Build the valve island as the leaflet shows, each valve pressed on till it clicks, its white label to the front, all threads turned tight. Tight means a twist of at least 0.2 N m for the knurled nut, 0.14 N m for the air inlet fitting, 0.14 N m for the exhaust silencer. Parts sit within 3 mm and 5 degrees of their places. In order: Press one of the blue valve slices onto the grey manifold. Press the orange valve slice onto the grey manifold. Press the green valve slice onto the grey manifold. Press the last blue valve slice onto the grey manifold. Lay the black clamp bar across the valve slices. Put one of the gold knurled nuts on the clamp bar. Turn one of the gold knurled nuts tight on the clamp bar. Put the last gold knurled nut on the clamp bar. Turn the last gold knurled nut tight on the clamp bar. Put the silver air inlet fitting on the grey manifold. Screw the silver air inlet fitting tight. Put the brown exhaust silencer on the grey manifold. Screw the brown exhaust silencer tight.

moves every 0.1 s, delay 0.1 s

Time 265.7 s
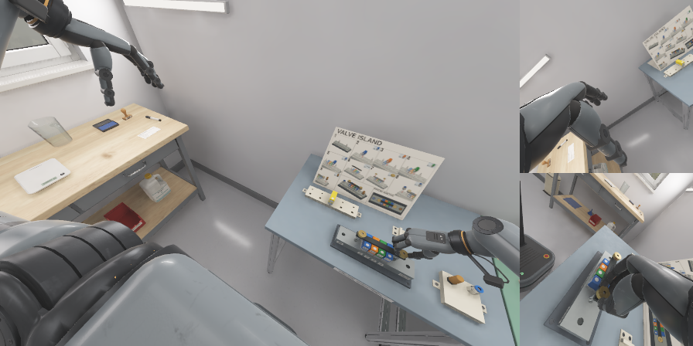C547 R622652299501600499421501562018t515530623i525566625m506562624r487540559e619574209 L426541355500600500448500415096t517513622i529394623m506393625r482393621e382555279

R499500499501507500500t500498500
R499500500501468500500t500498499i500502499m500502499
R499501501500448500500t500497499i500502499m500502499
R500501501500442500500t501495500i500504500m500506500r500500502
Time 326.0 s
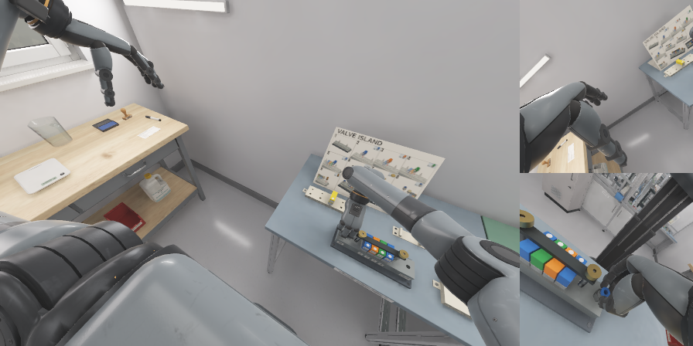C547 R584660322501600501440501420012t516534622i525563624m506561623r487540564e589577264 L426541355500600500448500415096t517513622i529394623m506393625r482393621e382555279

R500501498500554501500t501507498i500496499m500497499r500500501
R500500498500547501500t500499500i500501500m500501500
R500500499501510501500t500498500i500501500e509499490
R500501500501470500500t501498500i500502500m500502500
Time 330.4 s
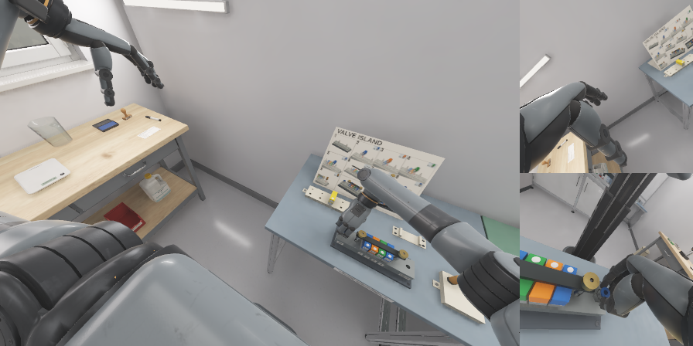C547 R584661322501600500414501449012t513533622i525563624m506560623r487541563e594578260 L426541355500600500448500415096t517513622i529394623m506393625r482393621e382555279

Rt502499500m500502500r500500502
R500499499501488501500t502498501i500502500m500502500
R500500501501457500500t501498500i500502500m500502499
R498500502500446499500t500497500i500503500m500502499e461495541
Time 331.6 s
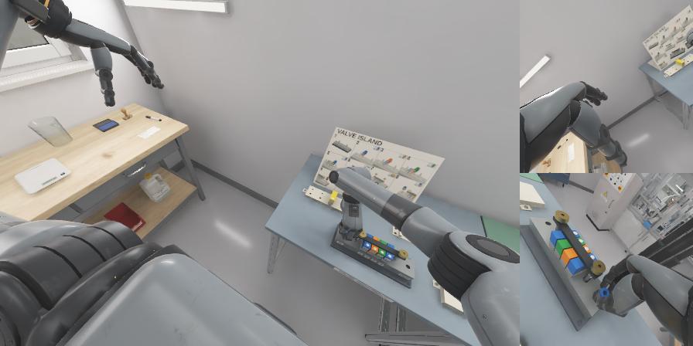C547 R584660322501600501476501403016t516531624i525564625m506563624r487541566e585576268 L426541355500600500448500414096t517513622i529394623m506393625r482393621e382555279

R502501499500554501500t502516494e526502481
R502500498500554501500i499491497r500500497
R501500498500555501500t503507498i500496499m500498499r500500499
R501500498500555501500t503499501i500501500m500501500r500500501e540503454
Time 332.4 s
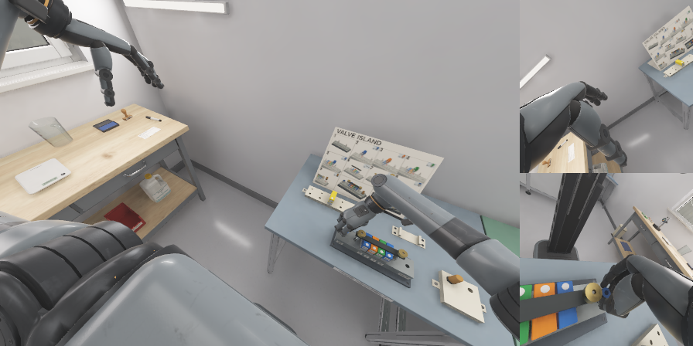C547 R584661323500600501406500465017t515531623i525565624m506564623r487541564e602579252 L426541355500600500448500415096t517513622i529394623m506393625r482393621e382555280

R498500502500445499500i500501500e462494534
R499499501500445499500i500499500
R500498500500445499500i500499500
R500499499500445499500t500498500i500501500m500502501r500500501e490495508
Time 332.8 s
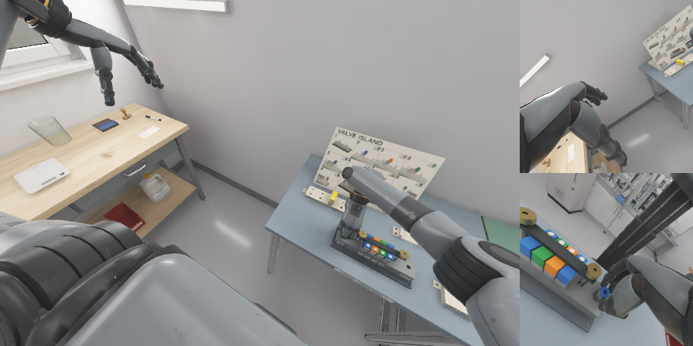C547 R584660322500600501460501408019t516530623i525566624m506564623r487541564e588577265 L427541355500600500448500414096t517513622i529394623m506393625r482393621e382555279

R499500500500457499500t501497500i500501500m500503501r500500502
R499500500500479499500
Rt501498501m500502501
hold
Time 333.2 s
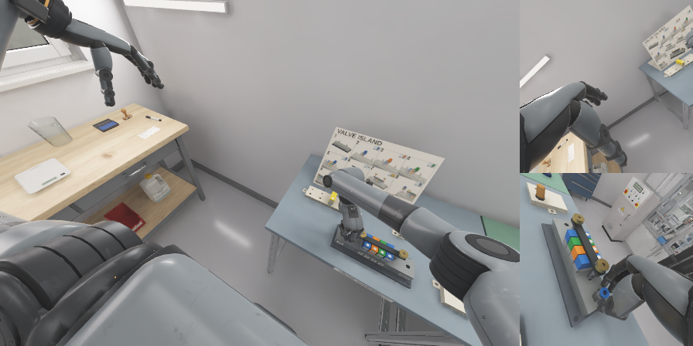C547 R584660322500600501508501400023t516527623i525567624m506566624r487541566e585576268 L426541355500600500448500415096t517513622i529394623m506393625r482393621e382555279

hold
R500501500500502500500t500505500i500496500m500496500r500500501
R499501500500503500500
Rt500505500i500496500m500495500
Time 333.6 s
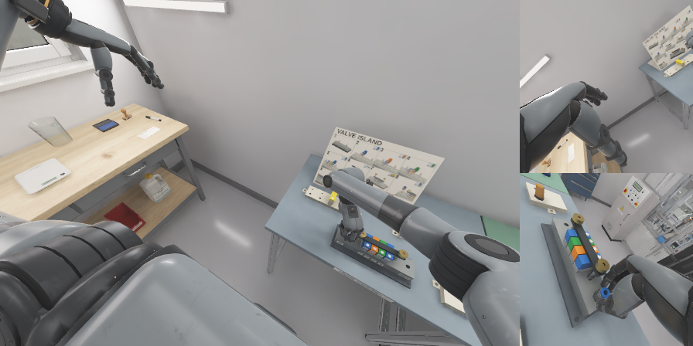C547 R583661323500600501506501400020t517529624i525565624m506565624r487541567e585576268 L426541355500600500448500415096t517513622i529394623m506393625r482393621e382555279

Rt500504500i500501500m500495500
Rt500499500m500495500
Rm500495500
Rt501508497i500496499m500497498r500500499
Rt502522493i499489497m500492495r500500497
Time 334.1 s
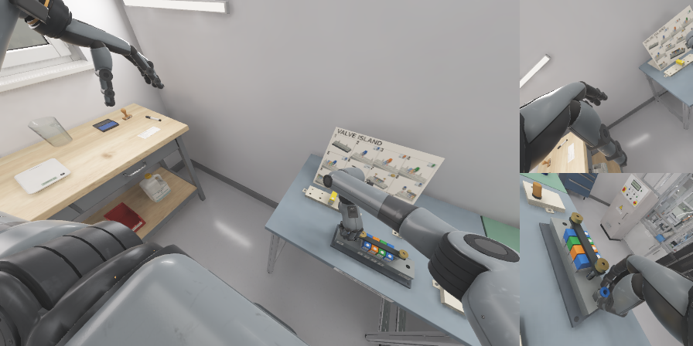C547 R583661323500600501505501400016t517530624i525565624m506559625r487541567e585576268 L426541355500600500448500415096t517513622i529394623m506393625r482393621e382555279

Rt503524492i499488497m500491495
Rt503524491i499488496m500490495r500500497
Rt503524490i499487495r500500497
Ri499486495m500490495r500500497
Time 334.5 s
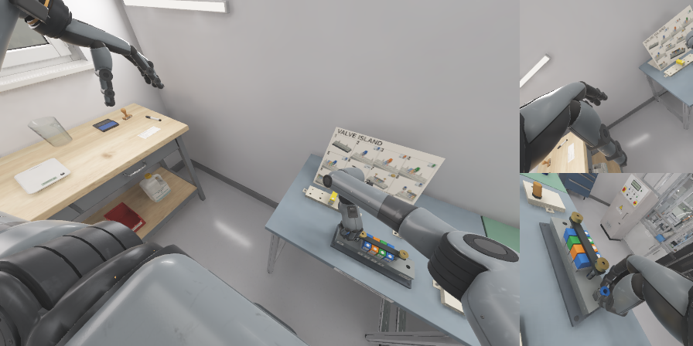C547 R583661322500600501505501400011t516534623i525564624m506558624r487541563e585576268 L426541355500600500448500415096t517513622i529394623m506393625r482393621e382555279

Rr500500497
Rt504527488i499485495m500488494r500500497
R501499499500504499500t505532485i499482494m500486493
R501499499500511500500t505534483i498481493m500485492r500501497
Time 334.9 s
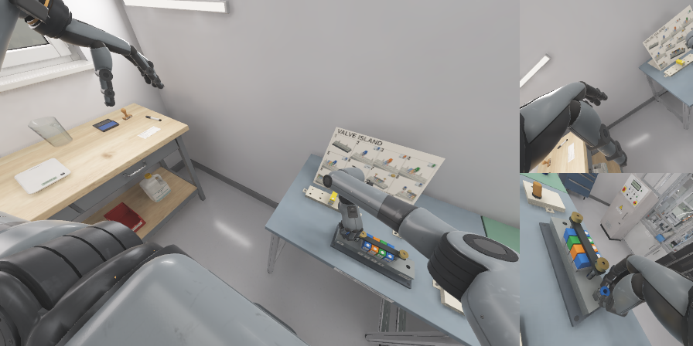C547 R583661323500600501504501400010t516535623i525564624m506558624r487541559e585576268 L426541355500600500448500415096t517513622i529394623m506393625r482393621e382555279

R501499499500516500500
R501500499500517500500
R500500499500518500500t508534484r500501499
R500499500501518500500
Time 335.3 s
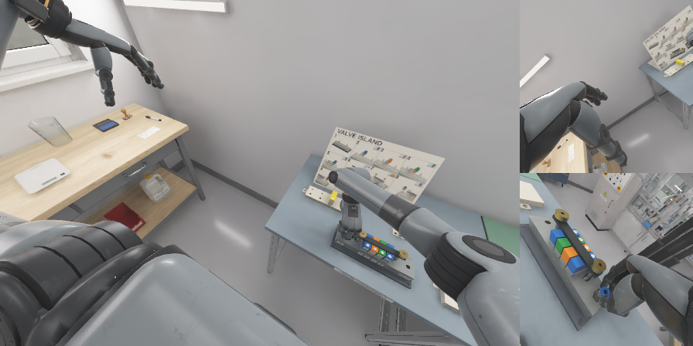C547 R583661322501600500482500402010t513535622i525563624m506559624r487542557e584577268 L426541355500600500448500415096t517513622i529394623m506393625r482393621e382555279

R500499500501518500500
R500499500500517500500t511534483
R500499500500517500500
R501499500500518500500t513533483e508498495
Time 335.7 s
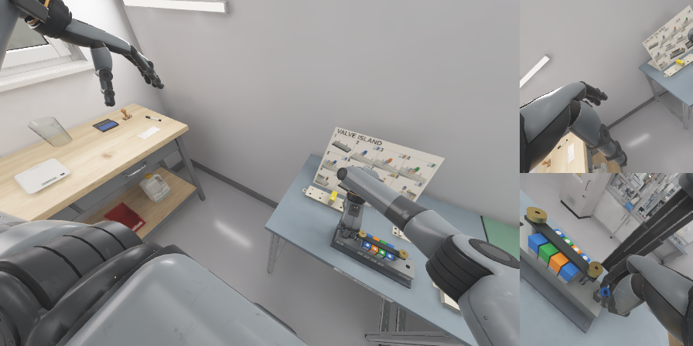C547 R583661323501600500457501410009t511535622i525562624m506559624r486542556e585578267 L426541355500600500448500415096t517513622i529394623m506393625r482393621e382555279

R501499499501514500500
R501499499500507500500
Rt514533484
hold
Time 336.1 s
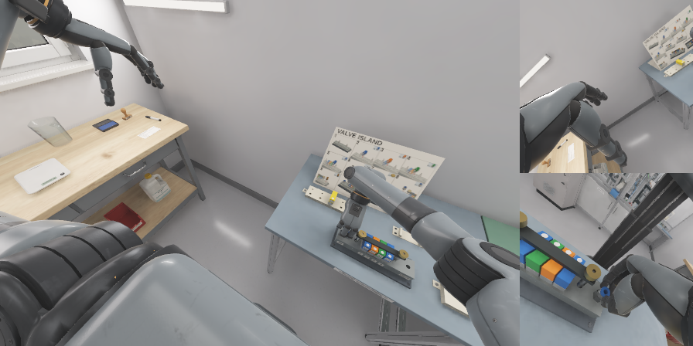C547 R584661323500600500444500417009t511536622i525562624m506559624r486542556e587577265 L426541355500600500448500415096t517513622i529394623m506393625r482393621e382555279

hold
R500499499501506500500t515533483
R500499499501511500500
R502499499500513500500t515534483i498481492m500490495
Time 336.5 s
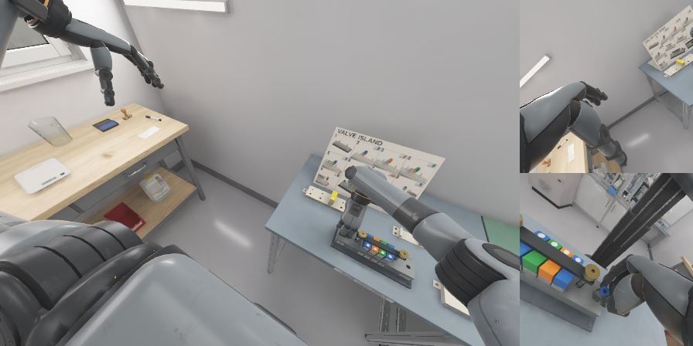C547 R583661323500600501440501420006t513536622i525563624m506553621r486542556e588577265 L426541355500600500448500415096t517513622i529394623m506393625r482393621e382555279

R502499498500513500500i498480492m500495498
R502499497500514500500i498478491m500498500
R502499497500513500500
R501499497500508500500
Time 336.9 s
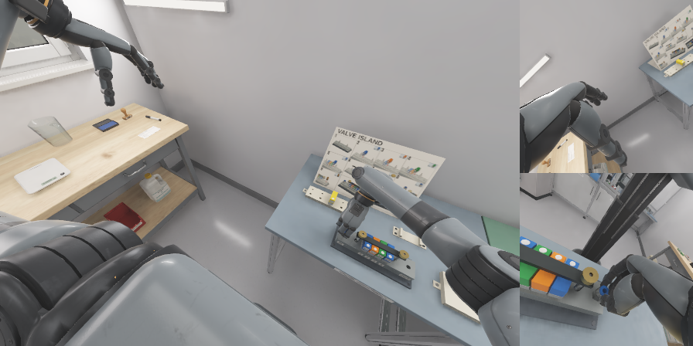C547 R584661323501600501426501433005t514536622i525564624m506551621r486542556e591578262 L426541355500600500448500415096t517513622i529394623m506393625r482393621e382555279

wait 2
Rt511525489i498483494m500498499
Rt504509497i499494498m500500499
Rt500499500i500501500m500501500
Rt500499500i500501500m500501500
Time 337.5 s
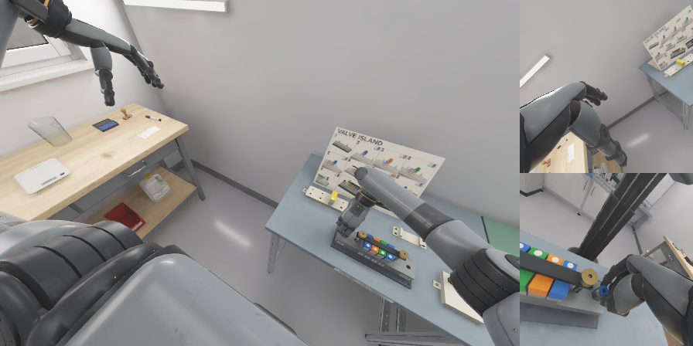C547 R584661323501600501423501436006t513536622i525565624m506551621r486542556e593578261 L426541355500600500448500415096t517513622i529394623m506393625r482393621e382555279

Rt501499500i500502500m500502500
Rt501499500i500502500m500503501
Rt502494500i501505500m500509501r500499502
R502500497t503492501m500515503r500499505
Rt503493501i500502500m500518503r500499505
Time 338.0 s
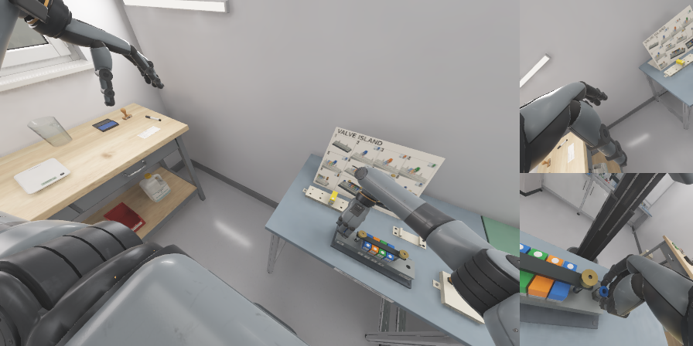C547 R584661323501600501423501436013t513532622i525568625m506554621r487542557e593578261 L426541355500600500448500415096t517513622i529394623m506393625r482393621e382555279

Rt502497501i500499500m500514503r500499506
Ri500497500m500503501r500499505
Rm500497500r500499504
R499500501 L499500500
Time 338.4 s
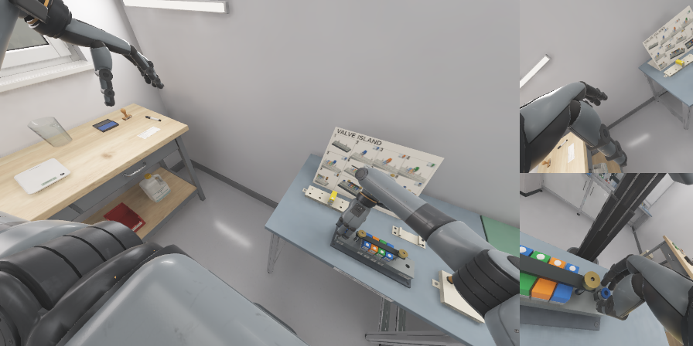C547 R584661323501600501423501436029t516525624i526569625m506572625r487540564e593578261 L426541355500600500448500415096t517513622i529394623m506393625r482393621e382555280

Rr500500501
Rm500499500
hold
R501495499 L501500500
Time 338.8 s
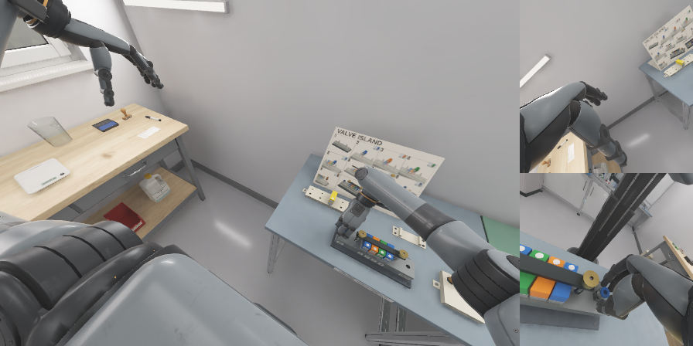C547 R584661323501600501423501436026t516526624i525568625m506568624r487540566e593578261 L426541355500600500448500415096t517513622i529394623m506393625r482393621e382556279

R501490500
R500482500e510489497
R500476500t500497500i500503500m500503500e513485496
R501473500500501500500t500496500i500505500m500505500
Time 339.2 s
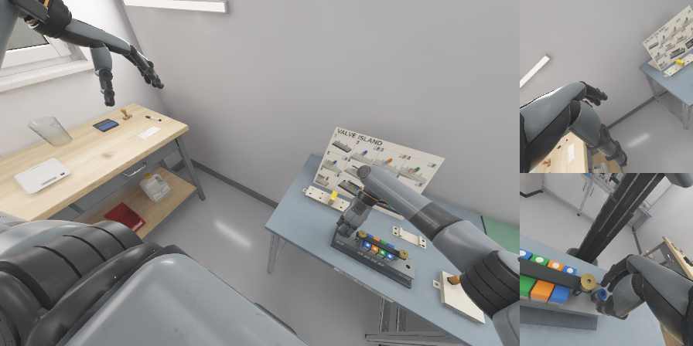C547 R584657322501600501423501436026t516525624i525568625m506568624r487540566e596576260 L426541355500600500448500415096t517513622i529394623m506393625r482393621e382556279

R502475498499502501500
R508480496500506501500
R517487492500511500500
R528493487500518500500
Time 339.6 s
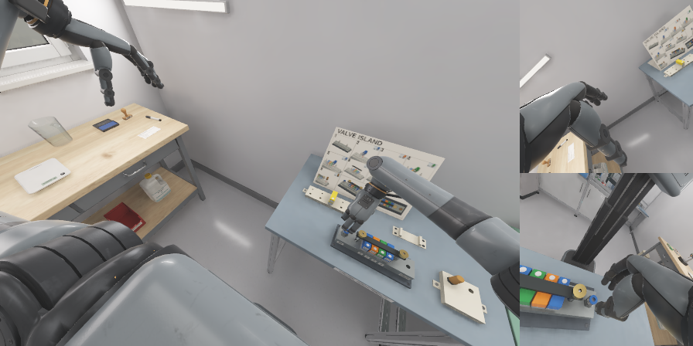C547 R585646322501600501420501439035t516522624i526573625m506572624r487540566e602571256 L426541355500600500448500415096t517513622i529394623m506393625r482393621e382555279

R536498482500524501500
R546500477500531501500e527496460 L501499499
R553500474500536501500e526494453
R557500472500539500500e524492453
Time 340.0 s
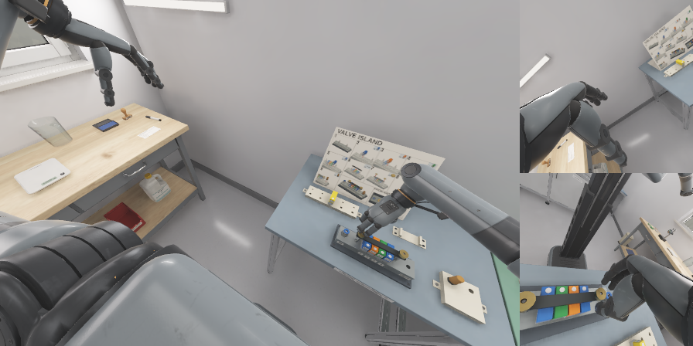C547 R600645315501600501405501470035t516522624i526573625m506573624r487540566e612570242 L426541355500600500448500415096t517513622i529394623m506393625r482393621e382555279

R557500472500539500500
R557500472500539500500
R557502472500539500500
R557508472500539501500e506492465
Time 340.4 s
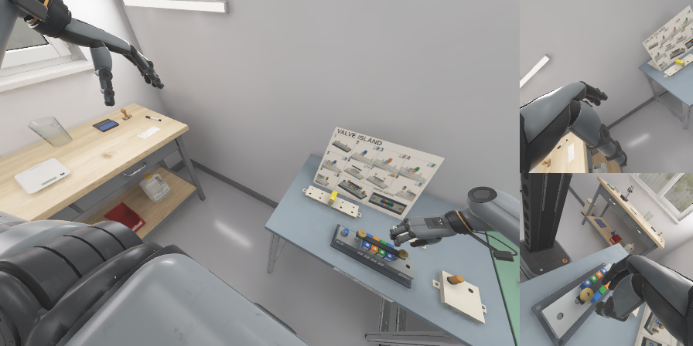C547 R624645303501600500404501528035t516522624i526573625m506573624r487540566e620566222 L426541355500600500448500415096t517513622i529394623m506393625r482393621e382555279

R557513472500538500500
R555517473500537500500
R551519474500535500500
R543518479501530499500
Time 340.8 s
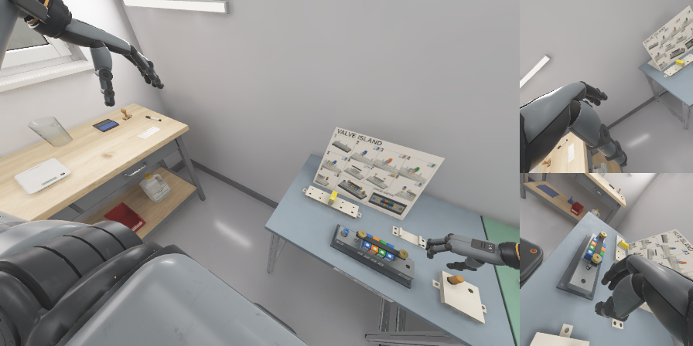C547 R648650291500600499434500575035t516522624i526573625m506573624r487540566e622565209 L426541355500600500448500415096t517513622i529394623m506393625r482393621e382555279

R534516483501524499500
R523511489500516499500
R514505494500510500500
R506501497
